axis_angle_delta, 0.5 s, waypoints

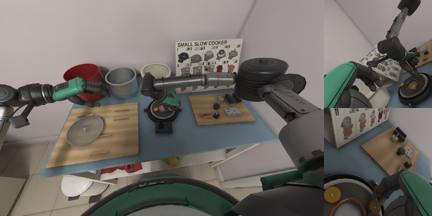R 451 -117 52, 0 0 -100, 13 -99 0, 20, tips 15 29 124, 24 65 126, 6 64 126, -10 43 56, -22 42 51. L 426 175 198, 20 -55 -81, -27 77 -58, 46, tips 15 -16 125, 24 -77 125, 6 -77 125, -10 -40 66, -21 -39 60. Base. Head -9 48. Camera 102 -13 513, 61 -10 -79, -16 -99 1

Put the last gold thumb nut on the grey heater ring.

right position: 0.0 -0.1 0.0; rotation: 0.00 0.00 1.00 58.4; gripper: 2.8; thumb: 0.0 -0.5 0.0; index: 0.0 0.3 0.0; middle: 0.0 0.3 0.0; ring: 0.0 0.0 0.0; little: 0.0 0.0 0.0
left position: 0.0 0.0 0.0; thumb: 0.0 0.0 0.0; index: 0.0 0.1 0.0; middle: 0.0 0.1 0.0; ring: 0.0 0.0 0.0; little: 0.0 0.0 0.0
